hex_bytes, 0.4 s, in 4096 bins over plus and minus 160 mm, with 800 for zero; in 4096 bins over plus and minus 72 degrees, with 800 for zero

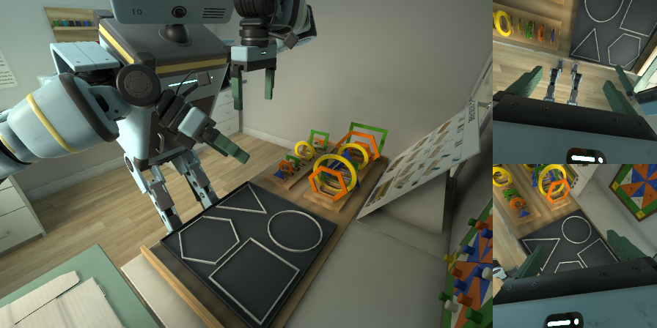R -31 227 423, 75 66 5, 36 -35 -86, 110. L 19 154 573, 0 100 0, -65 0 -76, 110. Base. Camera 1253, 0 51 86, 100 1 0

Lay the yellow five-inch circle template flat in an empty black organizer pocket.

7F18168027F17F07E4000800800800800800800000800800800
